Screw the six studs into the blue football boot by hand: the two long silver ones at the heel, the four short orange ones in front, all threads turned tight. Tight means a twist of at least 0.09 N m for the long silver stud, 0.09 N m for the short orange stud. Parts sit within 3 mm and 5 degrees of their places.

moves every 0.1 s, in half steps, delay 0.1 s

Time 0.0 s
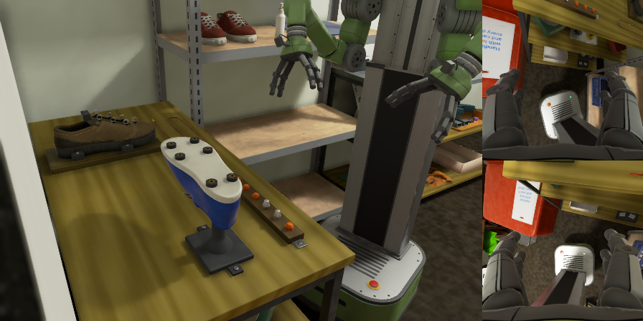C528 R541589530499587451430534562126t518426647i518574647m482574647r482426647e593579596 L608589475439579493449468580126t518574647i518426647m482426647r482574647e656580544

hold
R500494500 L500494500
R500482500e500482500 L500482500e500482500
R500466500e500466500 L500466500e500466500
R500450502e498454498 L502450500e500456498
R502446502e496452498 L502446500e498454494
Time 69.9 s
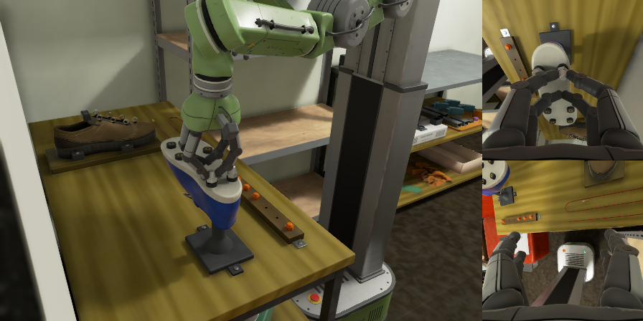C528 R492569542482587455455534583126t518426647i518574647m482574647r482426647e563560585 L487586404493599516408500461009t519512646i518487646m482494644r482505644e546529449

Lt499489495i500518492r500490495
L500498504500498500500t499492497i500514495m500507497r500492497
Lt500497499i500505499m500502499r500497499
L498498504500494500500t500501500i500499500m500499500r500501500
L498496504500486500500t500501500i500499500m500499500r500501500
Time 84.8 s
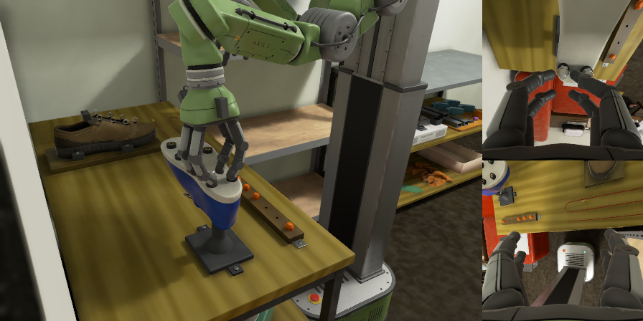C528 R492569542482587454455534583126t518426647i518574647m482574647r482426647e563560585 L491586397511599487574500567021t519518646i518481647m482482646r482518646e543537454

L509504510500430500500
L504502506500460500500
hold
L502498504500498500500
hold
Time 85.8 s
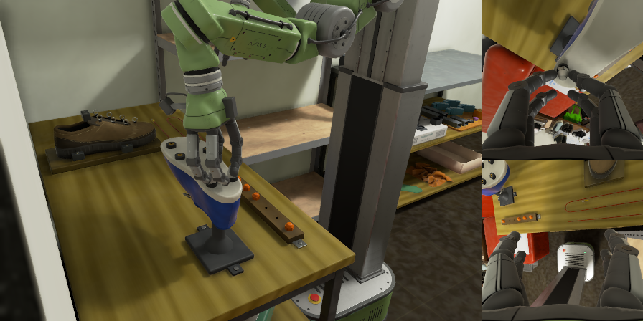C528 R492569542483587455455534583126t518426647i518574647m482574647r482426647e563560585 L492587399516598493541500591015t519515647i518485647m482484646r482516646e541534452

L500498498500532500500t500501500i500501500m500504500r500495500
L498498496500552500500t500501500m500504500
L496498496500576500500t500495498i500508497m500504498r500495498
L492498494500594500500t500486495i500519492m500514493r500486493
L490498497500604500500t500480491i500528485m500523487r500477487
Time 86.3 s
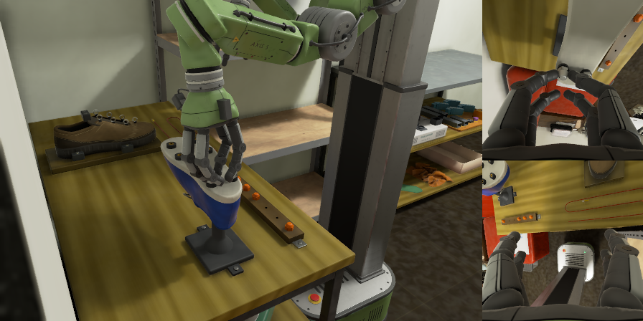C528 R492569542483587455455534583126t518426647i518574647m482574647r482426647e563560585 L491586397511598487577500563011t519514646i518487647m482490645r482508645e543536454

L490498499500606500500t500479490i500530483m500522488r500478487
L488498501498606500500
L488498503498606500500
L488498505500606500500
L488498507500606500500i500529484
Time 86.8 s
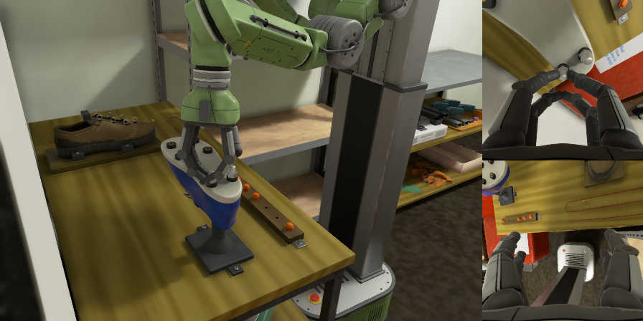C528 R492569542483587455455534583126t518426647i518574647m482574647r482426647e563560585 L487586396496598483597500474008t519512646i518488646m482494643r482505643e547540456

L490498509500606500500
L493498510498606500500
L495498512498606500500
L495498514500606500500
L497498514500606498500
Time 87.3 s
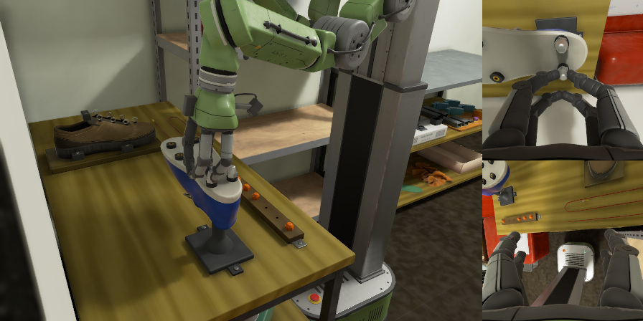C528 R492569542482587454455534583126t518426647i518574647m482574647r482426647e563561585 L485586399483598496526500403008t519512646i518488646m482494643r482505643e550540454

L501498514498606500500
L503498514498606500500
L505498514500606500500
L507500514500608500500
L509500512498608500500
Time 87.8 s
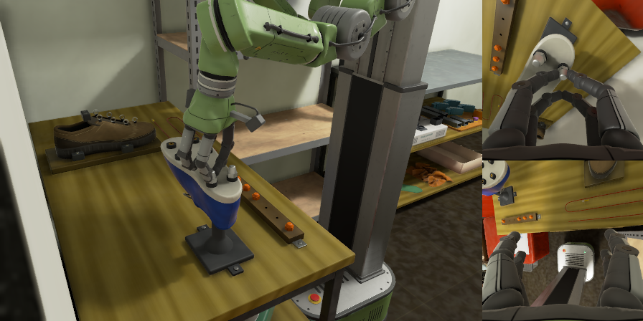C528 R492569542482587454455534583126t518426647i518574647m482574647r482426647e563561585 L485586403485598510445500417008t519512646i518488646m482494643r482505643e549535451

L511498509498606500500
L512500507498604500500
L510500505500594498500
L510498503500578498500
L506500504500548500500
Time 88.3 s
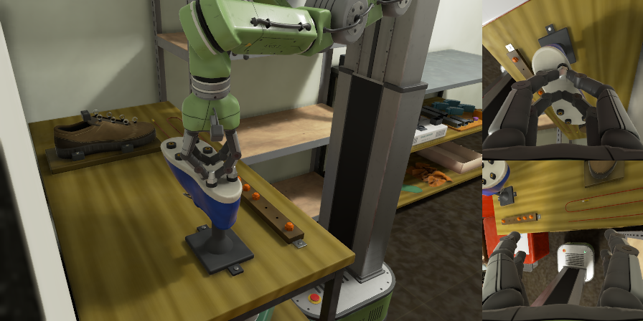C528 R492569542482587455455534583126t518426647i518574647m482574647r482426647e563561585 L488586405499598518400500491008t519512646i518488646m482494643r482505643e545527448

hold
hold
hold
L500498502t500485493i500523489m500515492r500485492
L500496502498496500500t500495498i500508497m500505498r500495498
L498496502498486500500t500501500i500499500m500499500r500501500
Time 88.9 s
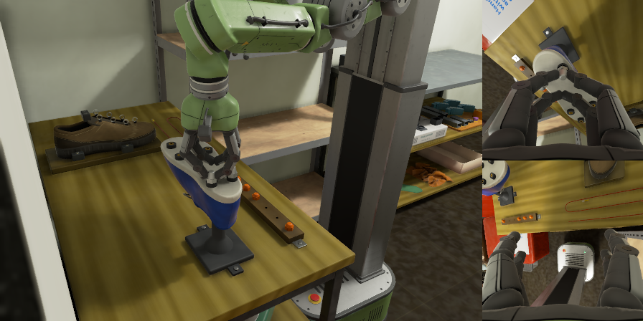C528 R492569542482587455455534583126t518426647i518574647m482574647r482426647e563561585 L489586404501598518400500504009t519513646i518488647m482494643r482505644e544525447

Re498502500 L496494502500472500500t500501500m500499500r500501500e504500502
L494492500500438502500t500502500i500499500m500499500r500501500
L490492499500404502500t500503500i500499500m500498500r500502500
L490496499500388500500t500505500i500496499m500494500r500507500
L490496495500384500500m500492501r500509501
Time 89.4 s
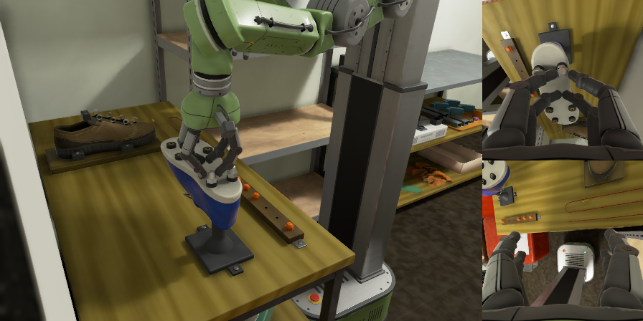C528 R492569542482587455455534583126t518426647i518574647m482574647r482426647e563561585 L486585404490599514416500445017t519517647i518484647m482490644r482509644e547530449

L492498492500384502500m500492502r500509502
L495500490502384502500t500501500m500494502r500506502
L497500488502384502500m500496502r500504502
L499500488500384500500
L503500488500384500500
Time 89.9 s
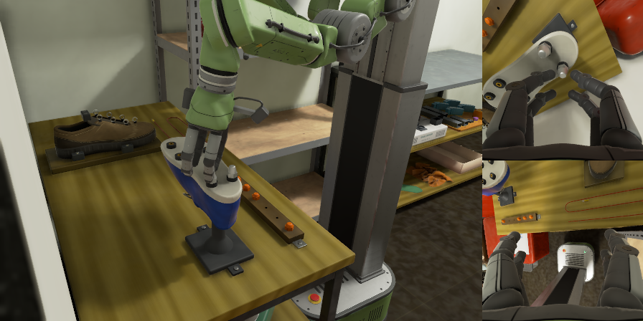C528 R492569542482587455455534583126t518426647i518574647m482574647r482426647e563561585 L484585401482598501494500400022t519519647i518481646m482482646r482518646e550537453

L505500490502384500500r500501500
L507500490500384502500
L510500491500384500500
L514500493500384500500
L514498495500384500500
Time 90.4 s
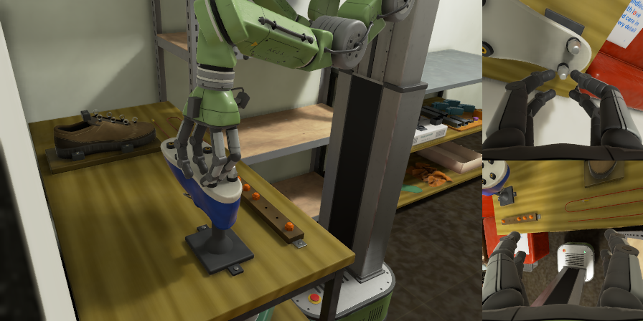C528 R492569542482587455455534583126t518426647i518574647m482574647r482426647e563561585 L486586397490599486583500444022t519519647i518481646m482481647r482519647e549541456

L516502497500384502500
L516502501500384502500
L516504505500384500500
L514504507500388500500
L510506507500402500500
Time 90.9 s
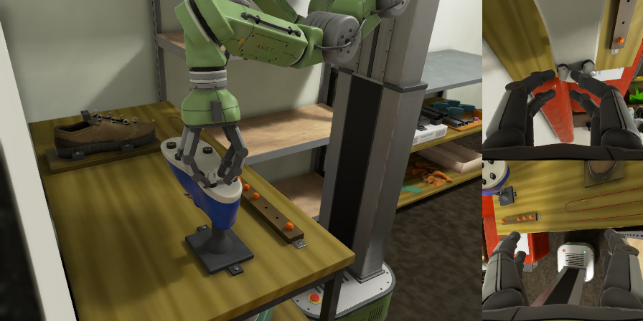C528 R492569542482587455455534583126t518426647i518574647m482574647r482426647e563561585 L490587397508598484590500543022t519519647i518481646m482481647r482519647e545538455

L508506508500424502500
L506502506500456502500
hold
hold
hold
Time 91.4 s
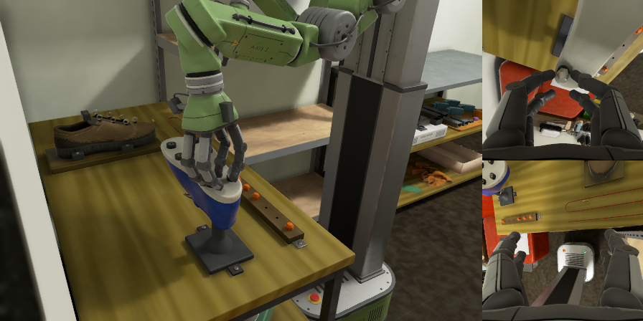C528 R492569542482587455455534583126t518426647i518574647m482574647r482426647e563561585 L492588398513599489562500578022t519519647i518481646m482481647r482519647e543536454

L502498502500502500500t500495500i500504500m500505500r500495500
L502498500500504500500
L500498500500510500500t500495500i500504500m500505500r500495500
L500498500500516500500t499500500i500505500m500505500r500495500
L498498500500532500500t500495498i500506498m500506498r500494498
L498498498500552500500t500486494i500518492m500517492r500483492
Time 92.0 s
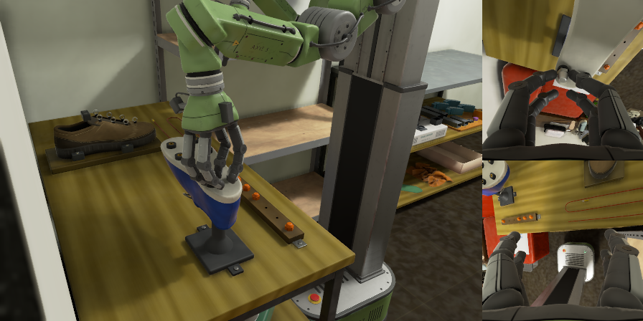C528 R492569542483587454455534583126t518426647i518574647m482574647r482426647e563561585 L492588398513599488567500574016t519516647i518484647m482487647r482514647e543536454

L494498496500580500500t500479490i500527486m500524486r500476486
L490498497500600500500t500483492i500523489m500516491r500484491
L488496499498612500500t500486494i500519491m500511494r500489494
L486496501498616500500t500484493i500522490m500514493r500486493
L486498503498616500500t500482491i500525487m500517491r500483491
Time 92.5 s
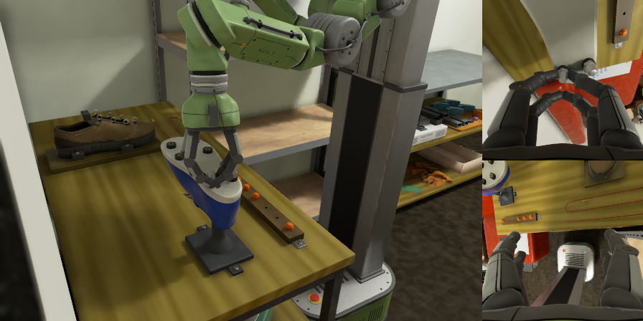C528 R492569542483587455455534583126t518426647i518574647m482574647r482426647e563561585 L489588396502599483599500511012t519514646i518486646m482495643r482506643e546540456

L488496507500616500500t500479490i500528485m500520489r500480489
L488498509500616500500t500478489i500529484m500521488r500479488
L491498511500616500500
L493496514498616500500
L495496514498612500500
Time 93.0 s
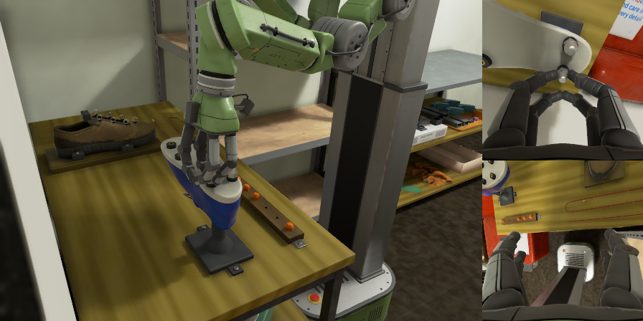C528 R492569542482587455455534583126t518426647i518574647m482574647r482426647e563561585 L485588398486599490560500420011t519513646i518486646m482495643r482505643e550541456

L499498512500590500500t499485493i500521490m500513493r500487493
L501498510500564500500t498487495i500518492m500509496r500491496
L498496506500534500500t498486494i500521490m500512494r500487494
Lt499484493i500524489m500515492r500484492
L494498504500502500500t499482491i500527486m500518489r500481489
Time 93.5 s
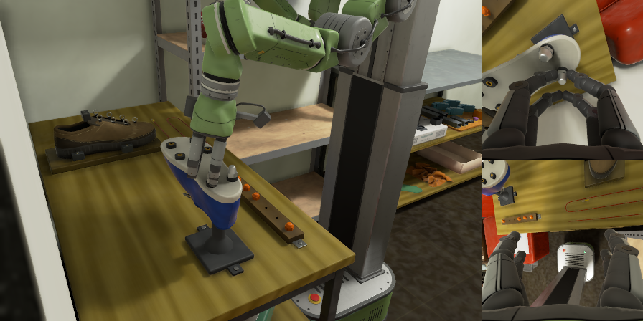C528 R492569542482587455455534583126t518426647i518574647m482574647r482426647e563561585 L485588400483598501495500400011t520513646i518486646m482495643r482506643e550539453

Lt498480490i500530484m500521488r500479488
Lt499485493i500523489m500516491r500484491
L494496504t499495498i500508497m500506498r500494498
Lt500501500i500499500m500499500r500501500
Lt500501500i500499500m500499500r500501500
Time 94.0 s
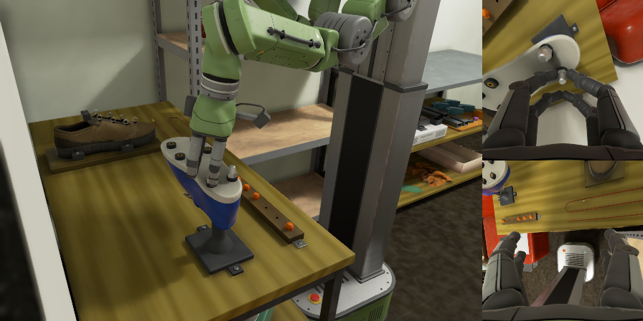C528 R492569542482587455455534583126t518426647i518574647m482574647r482426647e562561585 L485588400483598501494500400012t520513646i518485646m482494643r482506643e550539453

L496496504t500501500i500498500m500498500r500502500
Lt499501500m500498500r500502500
Lt499503500i500496500m500493501r500506501
Lt499504500i500496500m500491502r500509502
Lt499504500i500497500m500491502r500509502
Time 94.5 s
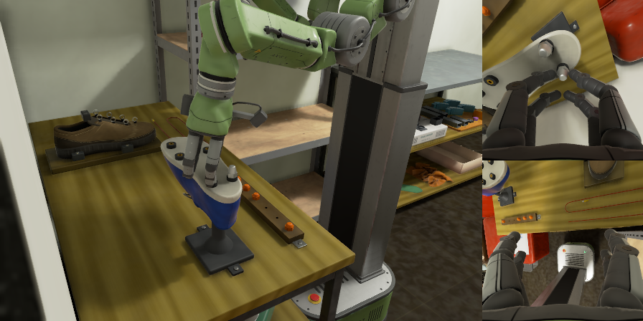C528 R491569542482587455455534583126t518426647i518574647m482574647r482426647e563561585 L484588401482598501494500400020t520517647i518481646m482489644r482511644e550538453

Lt499502500i500500501m500494502
Li500501500m500496501r500504501
L502496502
L502490502r500502501
L502476504
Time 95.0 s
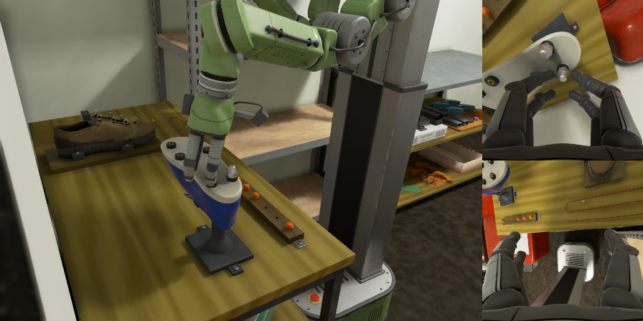C528 R492569542482587455455534583126t518426647i518574647m482574647r482426647e563561585 L484587401483598501494500400024t519520647i518480646m482481646r482519646e550538453

L507462512
L516450531500494500500
L525448551500486500500
L536462574500480500500
L545480592500476498500
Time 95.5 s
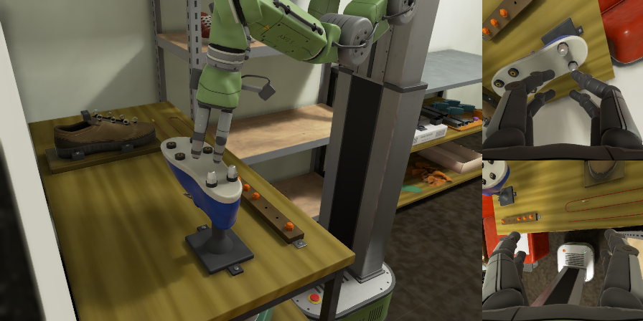C528 R492569542483587455455534583126t518426647i518574647m482574647r482426647e563561585 L488577408482598500500500400024t519520647i518480646m482481646r482520647e552539457

L550494599502474498500
L550500599502472498500
L550506599502472500500
L547514598502472500500
L545534590502472498500
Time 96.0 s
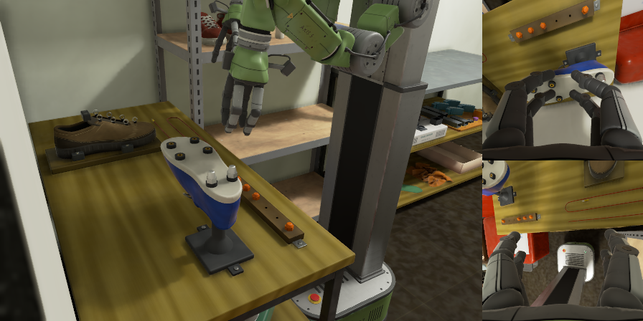C528 R492569542483587455455534583126t518426647i518574647m482574647r482426647e563561585 L500576432482598495524500403024t519520647i518480646m482481646r482520647e565549474

L538558578502472498500
L529584552502474500500
L518600529502474500500
L509608512502472500500
L504608502502472500500
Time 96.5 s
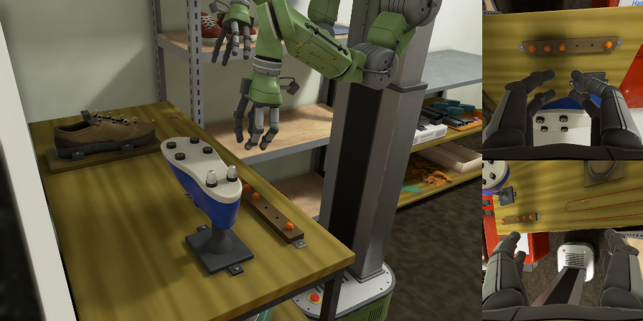C528 R492569542482587454455534583126t518426647i518574647m482574647r482426647e562561585 L508598447485599491549500413024t519520647i518480646m482481646r482520647e580562487

L502598498500474502500
L502584498500478502500
L504562500500484502500
L504540500498490500500
L502520502
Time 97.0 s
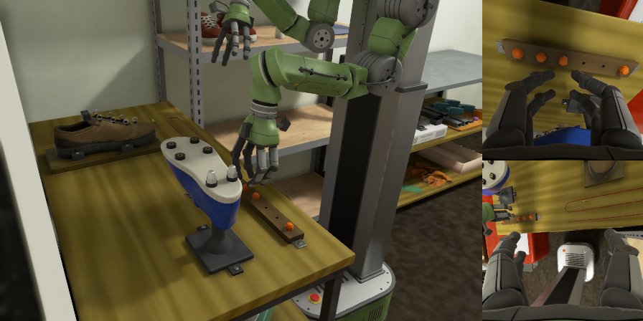C528 R492569542483587454455534583126t518426647i518574647m482574647r482426647e562561585 L508617446487599490563500423024t519520647i518480646m482481646r482520647e583565489

L502506502500498500500
hold
L502498500
L500500500t500498500i500501500m500501500r500499500
L502510500500502502500t500495498i500506498m500506498r500493497
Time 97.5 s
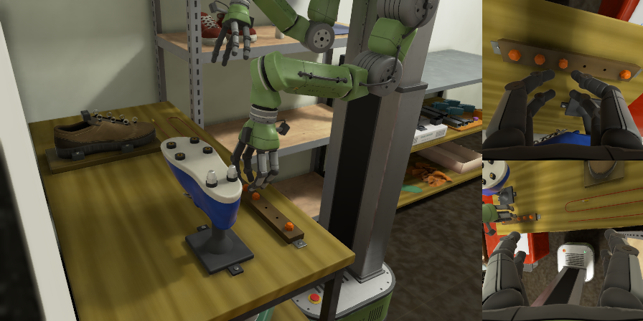C528 R492569542483587454455534583126t518426647i518574647m482574647r482426647e562561585 L508619446487599489564500424024t519520647i518480646m482481646r482520647e584565489

L502522502500504502500t500499500i500501500m500501500r500499500
L502530502
L500530502500502500500
L502524502m500499501
L502514500
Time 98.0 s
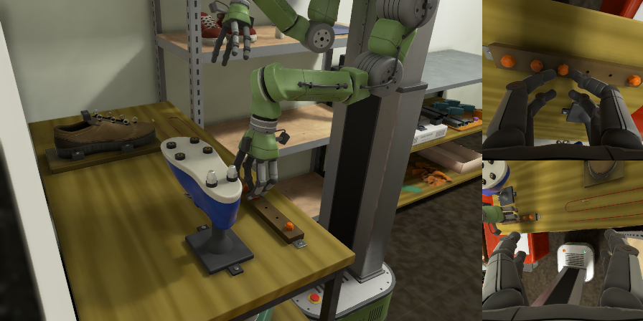C528 R492569542483587454455534583126t518426647i518574647m482574647r482426647e562561585 L508626446487599490563500422021t519518647i518482646m482482646r482518647e584566490

L502508500
L502506500
hold
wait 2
L500500502t500495500i500504500m500505500r500495500
L500502502
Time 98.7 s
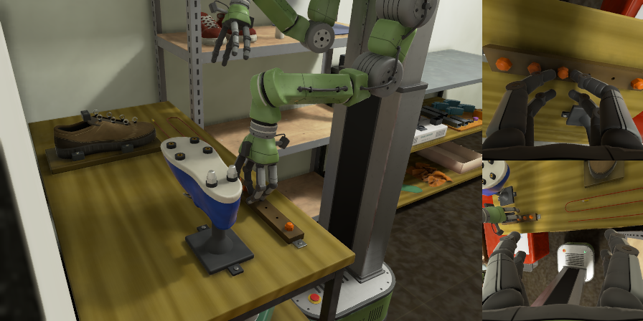C528 R492569542483587454455534583126t518426647i518574647m482574647r482426647e562561585 L508627446487599490563500422021t519518647i518482646m482482647r482518647e584566490

L502502502t500495500i500504500m500506500r500495500
Lt499500500i500504500r500496500
L502502502t500496498i500505498m500505498r500495498
Lt500492497i500511496m500510496r500490496
Lt500488495i500515493m500513493r500487493
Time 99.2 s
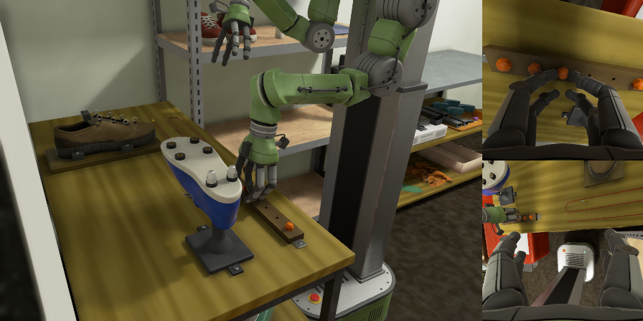C528 R492569542482587454455534583126t518426647i518574647m482574647r482426647e562561585 L508628446486599489563500422014t518515647i518485647m482489646r482512646e584566490

Li500514494m500510495r500490495
L502498500i500515494m500509496r500491496
L502494500t500489496r500492497
L500486500
L500478500498498500500
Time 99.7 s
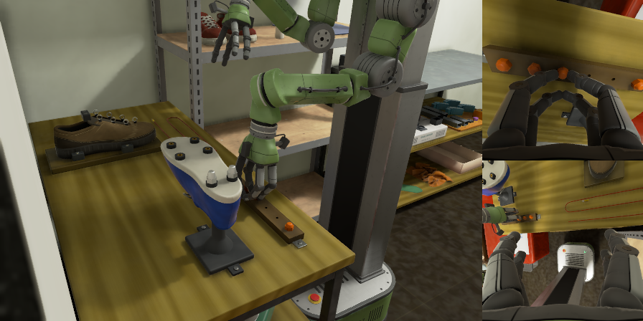C528 R492569542483587454455534583126t518426647i518574647m482574647r482426647e562561585 L508628446487599490563500422011t518513646i518486646m482494644r482506644e584566490

L504468500498482500500
L506456498500460500500
L508434496502440502500
L510418495502426500500
L510400497500420500500
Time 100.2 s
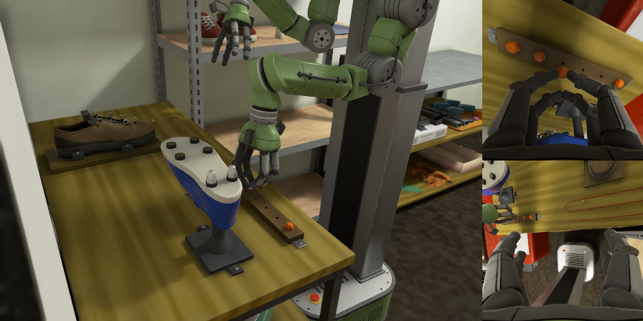C528 R492569542483587454455534583126t518426647i518574647m482574647r482426647e562561585 L509618445489598486580500440011t518513646i518486646m482494644r482506644e584565490

L510390497500418498500
L510384497500418498500
L506384496500418500500
L485394489502418500500
L463408478502418500500
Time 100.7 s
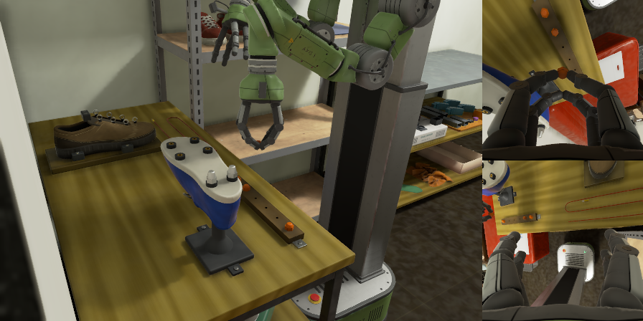C528 R492569542483587454455534583126t518426647i518574647m482574647r482426647e562561585 L511590444501598482600501508011t518513646i518486646m482494644r482506644e575559486

L440438465500418498500
L424470458500420500500
L420494458500424500500
L428502462500432502500
L448504473498452502500
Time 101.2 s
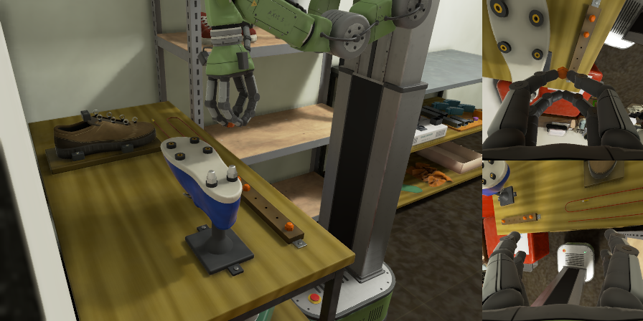C528 R492569542482587454455534583126t518426647i518574647m482574647r482426647e563561585 L496577436513598488569499572011t518513646i518486646m482494644r482506644e554539475

L467502484498470504500
L488502495i499515494
L498498498500496502500i499515494
Li499515494
Li499515494
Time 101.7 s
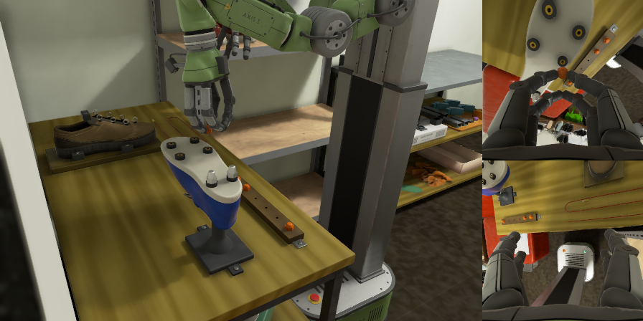C528 R492569542482587454455534583126t518426647i518574647m482574647r482426647e563561585 L488578432515599492548500587011t518513646i518486646m482494644r482506644e545538470

Li499515494
Li498515494
L502506502i498515494
L504516502i498515494
L504524502i498515494e502512502
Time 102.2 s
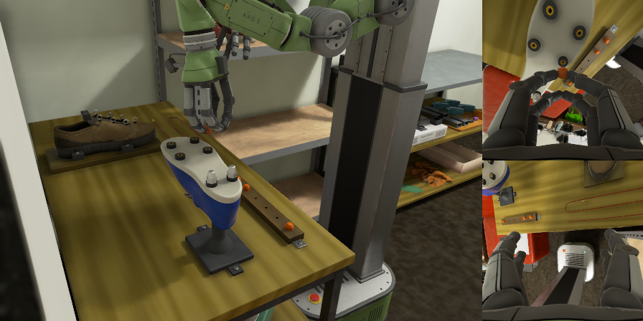C528 R491569542483587455455534583126t518426647i518574647m482574647r482426647e563561585 L487578431515599492548500587011t518513646i518486646m482494644r482506644e545538470

L502528500i498515494e502512502
L500526500i498515494e504510502
L500520500i498515494e504510500
L500512502i498515494e502506500
L502508502i498515494e502506500
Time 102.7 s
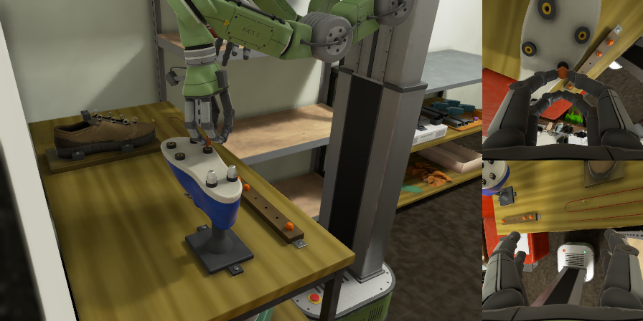C528 R492569542483587454455534583126t518426647i518574647m482574647r482426647e563561585 L488585431515598492549500587011t518513646i518486646m482494644r482506644e545541471

L502506502t501489496i498515494e502506500
L504506500i498515494
Li498515494
Li498515494
L500502500i498515494
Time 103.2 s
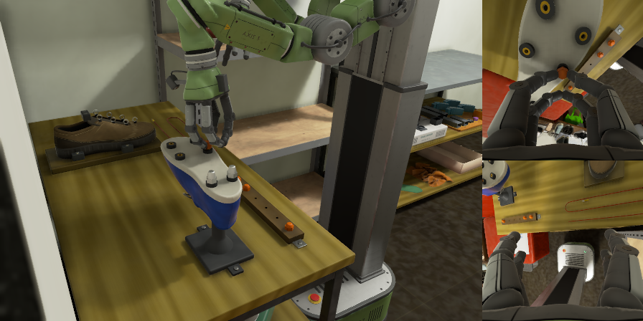C528 R492569542482587454455534583126t518426647i518574647m482574647r482426647e562561585 L488587431515599492549500587011t519513647i518486646m482494644r482506644e545542471

Lt500489495i498515494
Li498515494
L500502500500510500500i498515494
L500500498500526500500i498515494
L498500496498552500500i498515494
L494500492498584500500i498515494
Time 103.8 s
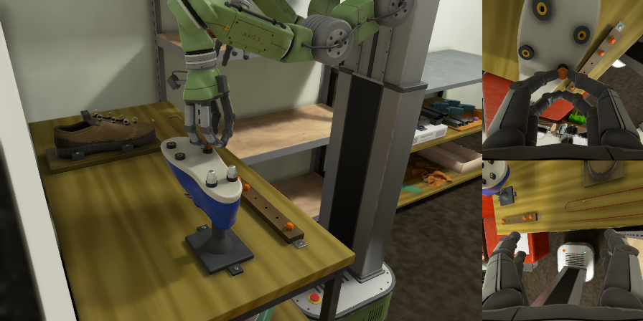C528 R492569542483587454455534583126t518426647i518574647m482574647r482426647e562561585 L488587431514599491556500583011t519513646i518486646m482494644r482506644e546542471

L492500492500604500500i498515494
L488500495500612498500i498514494
L488500497498612500500i498514494
L486500499498612500500i498514494
L486500503498612500500i498514494
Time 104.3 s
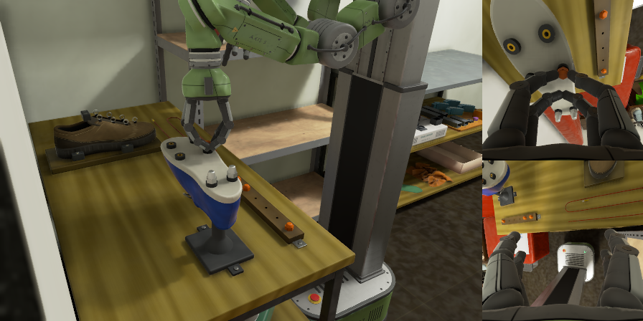C528 R492569542483587454455534583126t518426647i518574647m482574647r482426647e562561585 L485587429502599483599500511011t519514646i518486646m482494644r482506644e550545473

L486500505498612500500i498514494
L488500507500612500500i498514494
L490500509500612500500i498514494
L493500510498612500500i498514494
L495500512498612500500i498514494
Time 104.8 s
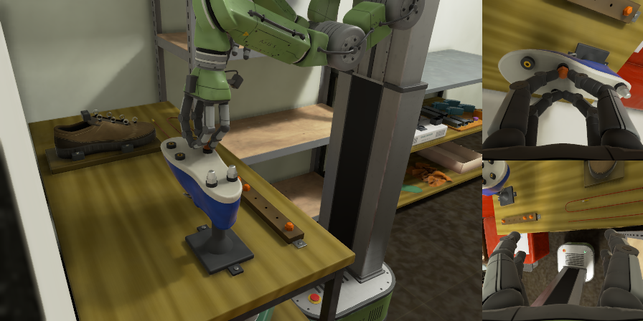C528 R492569542483587454455534583126t518426647i518574647m482574647r482426647e562561585 L481587431486599490563500422011t519513646i518486646m482494644r482506644e554546473

L497500514498612500500i498515494
L499500514500612500500i498515494
L503500514500612500500i499515494
L505500514500612500500i499515494
L507500512498612500500i499515494
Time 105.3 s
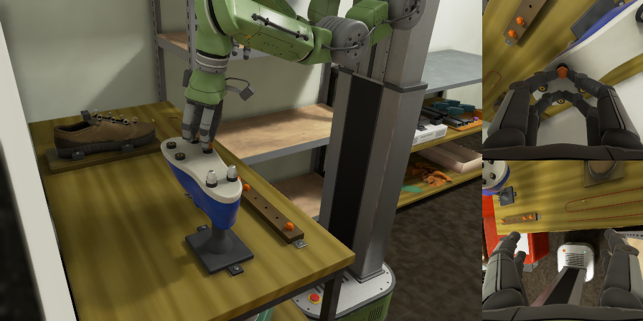C528 R492569542482587454455534583126t518426647i518574647m482574647r482426647e562561585 L480587435483598506468500405011t519513646i518486646m482494644r482506644e554542471

L509500510498612500500
L511500509498610500500
L512500507500612498500
L514500503500612498500
L516500501500612500500
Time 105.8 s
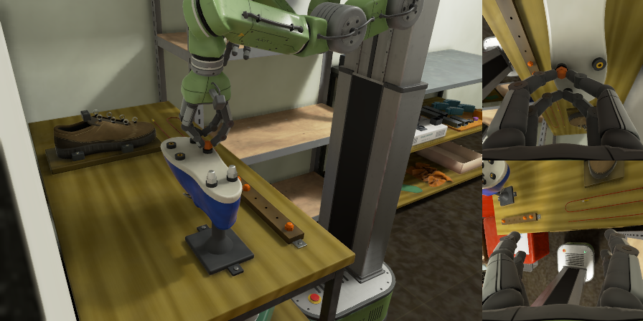C528 R492569542482587454455534583126t518426647i518574647m482574647r482426647e562561585 L483587438498598517401500485011t519512646i518485646m482494644r482506644e549532467

L514500497498612500500
L514500495498614500500e484458501
L512500493498606500500
L510500493500592498500
L506500494500566498500
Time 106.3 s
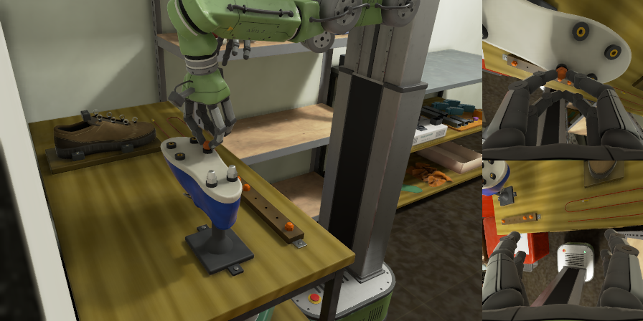C528 R492569542482587454455534583126t518426647i518574647m482574647r482426647e563560585 L487587437511599513426499567011t519512646i518485646m482494644r482506644e546525468

L504500496500532500500
hold
L500500500498500500500
L500500500t500491496i499517493
Lt500496498i500509497m500504498r500496498
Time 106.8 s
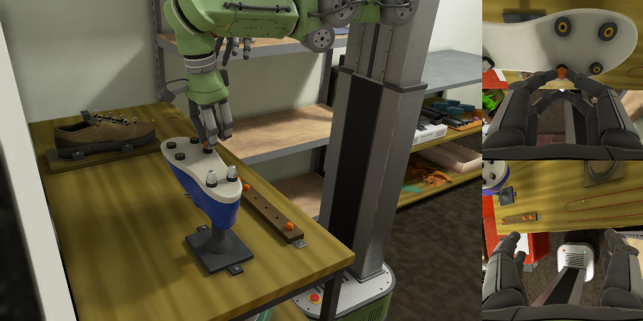C528 R492569542482587454455534583126t518426647i518574647m482574647r482426647e563561585 L488587436514599509449500586011t519512646i518485646m482494644r482506644e546522468

Lt500499500i500500501m500501500r500499500
L500498500500492500500t500501500i500499500m500499500r500501500
L500496500500480500500t500501500i500498500m500498500r500502500
L498494504500454500500t500502500i500498500m500498500r500502500
L494492506500420500500t500502500i500497500m500497500r500503500
L492492508500396500500t500503500m500496500r500504500
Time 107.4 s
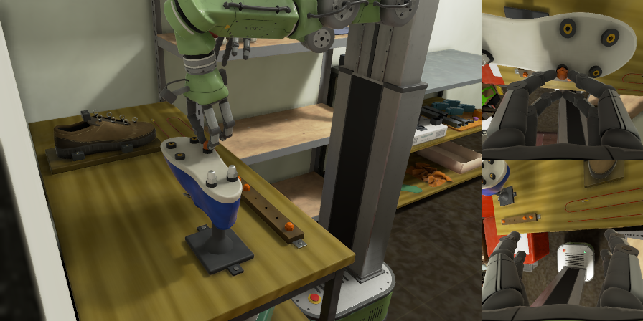C528 R491569542483587454455534583126t518426647i518574647m482574647r482426647e563561585 L487586436513599511436500577016t519515646i518483647m482492644r482508644e546523468

L492496508502386500500t500503500i500499500m500492501r500507501
L490498507502386502500t500503500m500492502r500507502
L488498503500386502500m500493502r500506502
L488498499500386500500r500504501
L488498497500386500500r500503501
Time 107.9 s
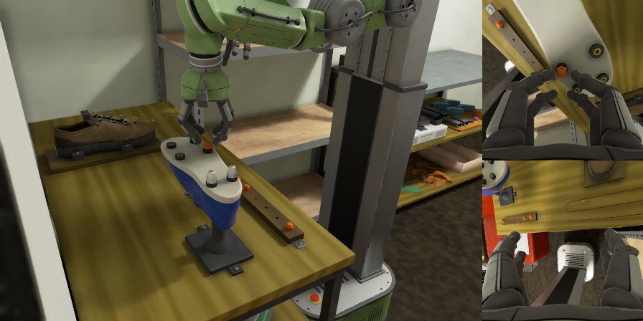C528 R492569542482587454455534583126t518426647i518574647m482574647r482426647e563561585 L483585437496599517402499480022t519519646i518481647m482482646r482517646e551534468

L490500495502386502500
L492500492502386502500m500499500
L493500488502386500500
L495498488500386500500
L497498488500386500500
